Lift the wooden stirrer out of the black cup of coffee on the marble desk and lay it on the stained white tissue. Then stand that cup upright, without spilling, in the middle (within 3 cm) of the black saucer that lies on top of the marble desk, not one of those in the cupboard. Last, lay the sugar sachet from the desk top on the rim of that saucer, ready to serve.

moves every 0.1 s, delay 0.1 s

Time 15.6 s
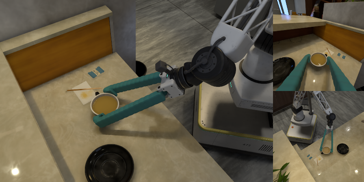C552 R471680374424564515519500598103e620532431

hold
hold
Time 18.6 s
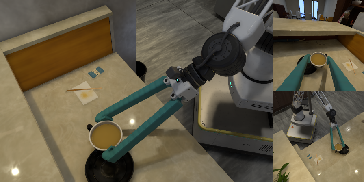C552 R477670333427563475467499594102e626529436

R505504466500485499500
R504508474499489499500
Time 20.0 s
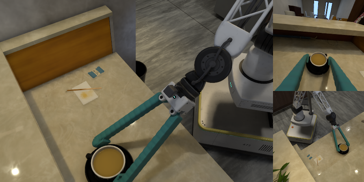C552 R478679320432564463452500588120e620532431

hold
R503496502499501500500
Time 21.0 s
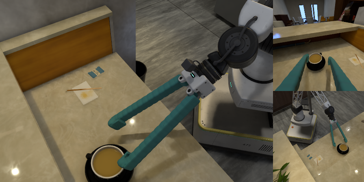C552 R487666333427562472479519596120e634525441

R494503528494518495489
R493504527494518495500
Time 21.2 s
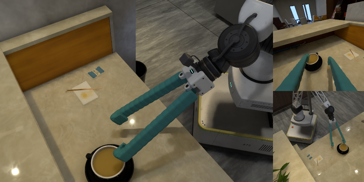C552 R486666339426564478492525597113e634525441

R492504527494518496493
R493503527494518496500
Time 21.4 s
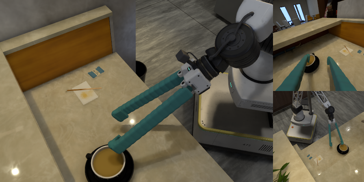C552 R484667343426565482502529596108e633525441

R493504527494518496496
R493503527494518496500
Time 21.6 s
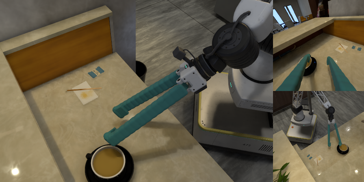C552 R483668349426567488515533593104e632526440

R492503526494517496497
R493503526494518496500
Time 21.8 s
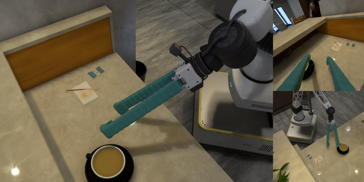C552 R481669354428569494528537589100e631526440

R493503526494518496496
R493504525494518496500
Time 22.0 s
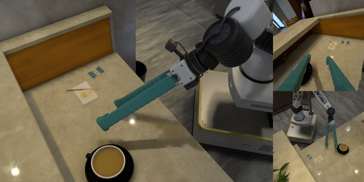C552 R479669360429571500540540582097e630527440

R493504526494518496497
R493503525493517496500
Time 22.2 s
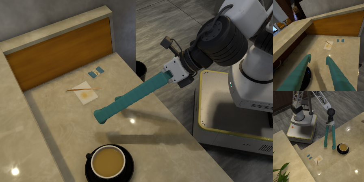C552 R478670365432573505551543575093e628527439

R494503525493517496496
R494503525494518495500
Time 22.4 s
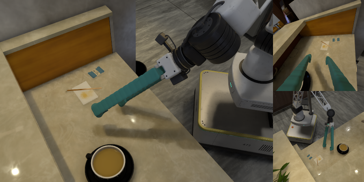C552 R476671371436576509563545563088e625528439

R494504525494518495497
R494503524494517496500
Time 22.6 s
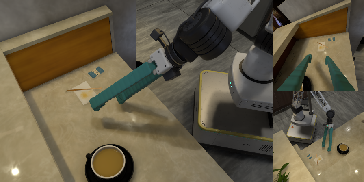C552 R475672375440579513571545555086e623529439

R494502523493517496496
R494504523493518496500
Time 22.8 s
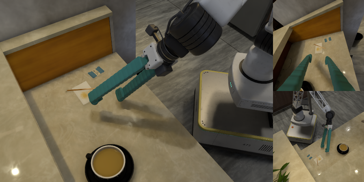C552 R474672380444581516578545543083e621529439

R494503524494517496497
R494503523494517495500
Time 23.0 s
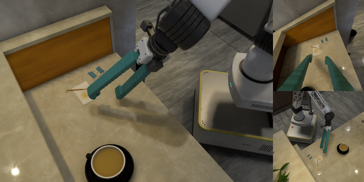C552 R472673385449584518584545530079e618530440

R494503523493517495497
R493503523493517495500
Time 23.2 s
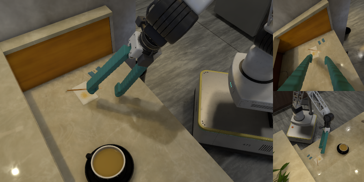C552 R471674391456588520590542514075e612532441

R494503524494517496497
R494503523493517495500
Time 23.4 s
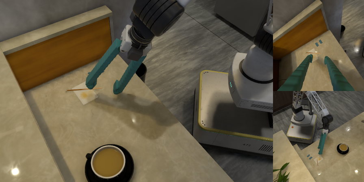C552 R469675396462590521592539501072e609533442

R494503523493517495496
R494503523493517495500
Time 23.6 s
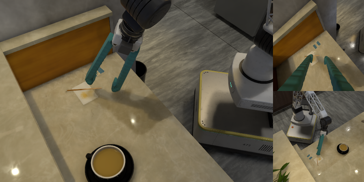C552 R468675400466592520593536491070e607534443

R495504522493517495497
R494502523493517495500
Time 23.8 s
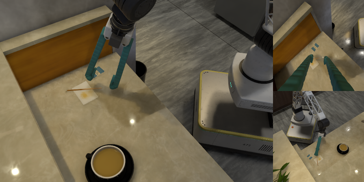C552 R467676404472594519592531477066e603535444

R494503523493516494497
R494503523493516494500
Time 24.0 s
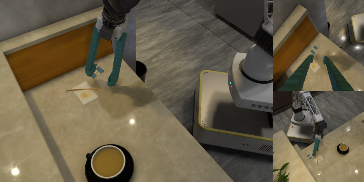C552 R465676409478596516590526465063e599536447

R494504523493516494497
R495503522493516494500
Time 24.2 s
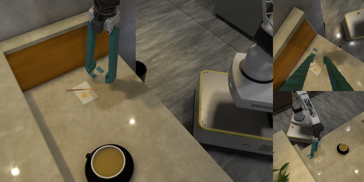C552 R464677415486598512585518450059e592538451

R494503522492516494497
R494503522492516494500
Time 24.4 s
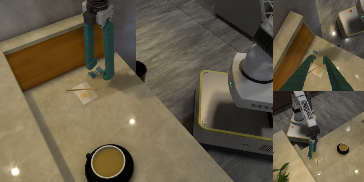C552 R463678418491599509581513442057e590539452

R494502521493514494500
R496502516495511495500
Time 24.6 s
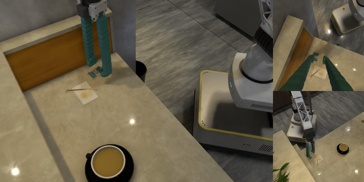C552 R461678424497600503572504431056e584542458

R498502510497507497500
R499501505
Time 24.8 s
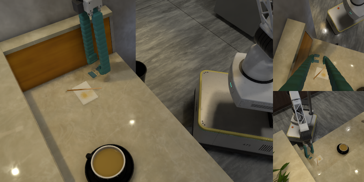C552 R461679426500600501569501428056e582543459

R500500501500501500500
R500499500
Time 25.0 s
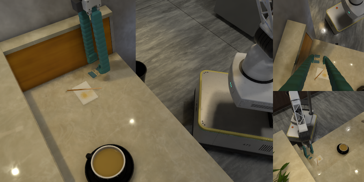C552 R460679427500600500568500427056e581543460

hold
hold
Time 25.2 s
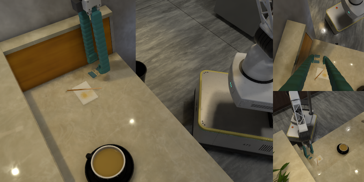C552 R460679427500600500568500426056e581543460

R499504502500500500496
R498509503500500500493
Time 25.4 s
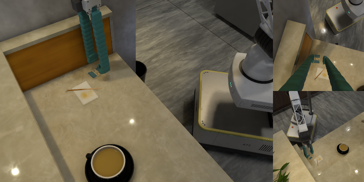C552 R460679427500600500568500426056e581543460

R497517505
R497521505
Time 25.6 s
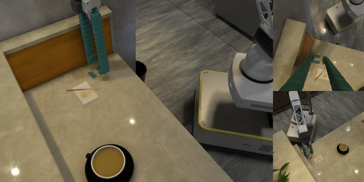C552 R460681427500600500568500426050e580543460

R498520504
R499514502
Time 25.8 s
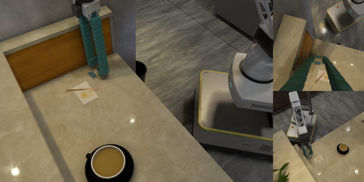C552 R459687429500600500568500426049e578545460

R500506501
hold
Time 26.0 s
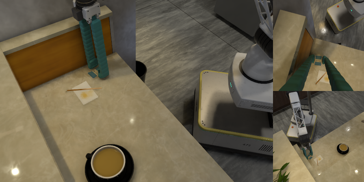C552 R459688429500600500568500426049e578545460

R501502501500500500490
R501502500500500500490
